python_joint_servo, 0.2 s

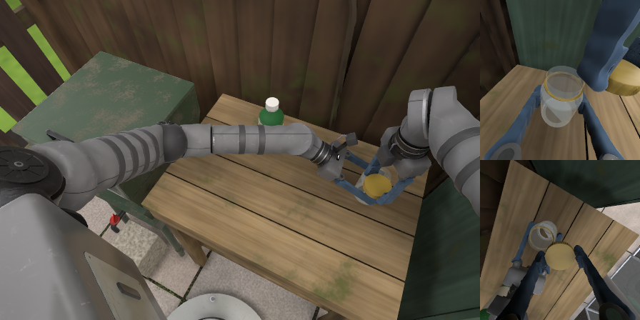R joints 96 5 -113 61 -99 88 -125, 624 -8 147, -1 0 -100, -48 -88 0, 61. L joints 43 26 -57 71 107 -36 133, 675 9 50, 44 -79 -43, -87 -49 0, 71. Camera 187 -78 781, 30 45 -84, 78 -62 -5
right.servo_j([1.672, 0.090, -1.966, 1.066, -1.726, 1.537, -2.175])
right.gripper.move(0.061)
left.servo_j([0.749, 0.448, -0.998, 1.242, 1.860, -0.623, 2.320])
left.gripper.move(0.071)

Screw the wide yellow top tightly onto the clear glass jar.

right.servo_j([1.609, -0.078, -1.987, 0.693, -1.697, 1.602, -2.371])
right.gripper.move(0.048)
left.servo_j([0.749, 0.449, -0.998, 1.244, 1.859, -0.623, 2.322])
left.gripper.move(0.061)
